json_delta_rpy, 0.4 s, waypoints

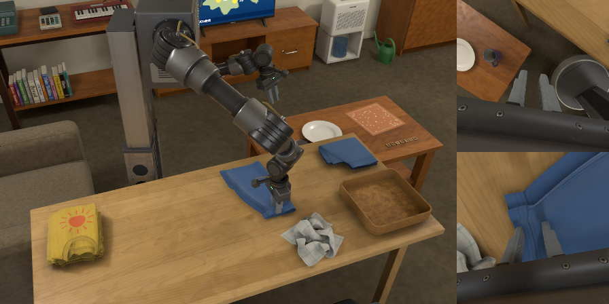R 415 -317 799, 0 0 -100, -35 94 0, 30. L 438 160 962, 24 -9 -97, -75 -64 -13, 20. Base. Camera 220 -1479 2037, 1 77 -64, 100 -1 0

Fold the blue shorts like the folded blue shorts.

{"right": {"position": {"x": 0.0, "y": 0.4, "z": -3.6}, "grip": 0.24}, "left": {"position": {"x": -0.1, "y": 0.0, "z": -0.3}}}
